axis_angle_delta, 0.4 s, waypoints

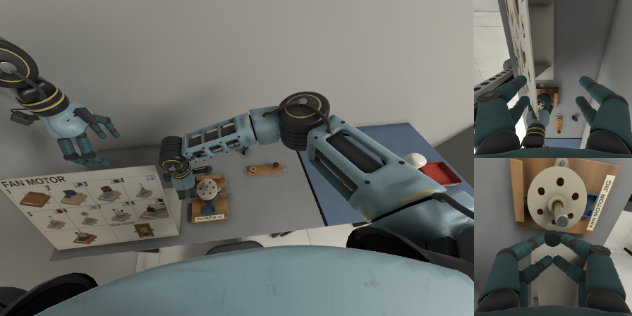R 361 137 909, -1 9 -100, -99 -12 0, 19, tips 18 -18 130, 19 17 130, -19 7 127, -19 -8 127. L 420 313 1115, 0 0 -100, 100 -3 0, 77, tips 18 47 131, 19 -47 131, -19 -47 131, -19 46 131. Base. Head -8 57. Camera 123 -7 1454, 53 -8 -84, -14 -99 0

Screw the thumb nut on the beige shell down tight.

right position: 1.7 -0.6 0.0; rotation: 0.00 0.00 -1.00 57.6; gripper: 0.4; thumb: 0.0 1.0 -0.3; index: 0.0 -1.4 -0.5; middle: 0.0 -0.3 -0.1; ring: 0.0 0.3 -0.1
left position: 0.0 0.0 0.0; gripper: 7.7; thumb: 0.0 0.0 0.0; index: 0.0 0.0 0.0; middle: 0.0 0.0 0.0; ring: 0.0 0.0 0.0
base: 0.0 0.0 0.0
